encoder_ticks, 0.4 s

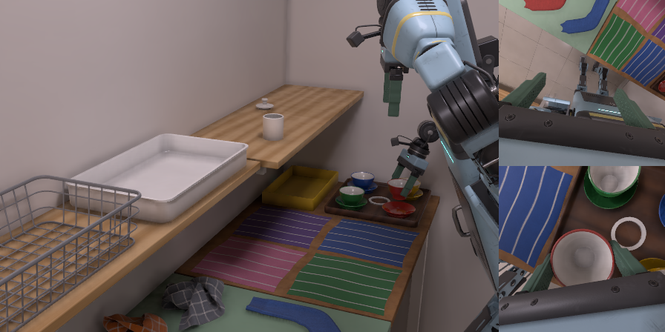R joints 105 138 -109 137 -94 47 -23, 194 -495 100, 40 13 -91, 30 -95 0, 85. L joints 163 40 -86 100 -40 115 -106, 313 188 542, 0 0 -100, 0 -100 0, 110. Torso joints 446. Base. Camera 451 1475 842, 11 -94 -33, -99 -12 0
3242,3617,808,3605,978,2579,1792,85,3905,2499,1074,3190,1588,3359,844,110,446,0,0,2048

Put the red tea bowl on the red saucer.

3244,3608,781,3603,952,2560,1804,78,3905,2499,1073,3190,1588,3359,844,110,446,0,0,2048
